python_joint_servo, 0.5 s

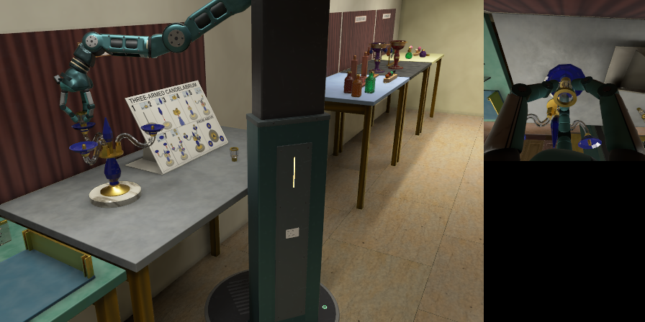R joints -77 51 43 19 -59 150, 186 604 249, -2 0 -100, 21 -98 -1, 24, tips 0 -19 151, 19 11 151, -17 10 151. Torso joints 827. Base. Camera -1264 518 587, 89 -29 -35, -31 -95 -2
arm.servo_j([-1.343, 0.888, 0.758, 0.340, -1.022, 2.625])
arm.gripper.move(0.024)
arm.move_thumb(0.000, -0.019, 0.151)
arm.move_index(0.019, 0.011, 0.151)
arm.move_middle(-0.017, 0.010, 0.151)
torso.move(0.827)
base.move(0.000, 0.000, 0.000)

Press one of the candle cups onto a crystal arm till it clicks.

arm.servo_j([-1.340, 0.905, 0.710, 0.354, -1.011, 2.607])
arm.gripper.move(0.012)
arm.move_thumb(0.000, -0.020, 0.151)
arm.move_index(0.019, 0.011, 0.152)
arm.move_middle(-0.018, 0.010, 0.151)
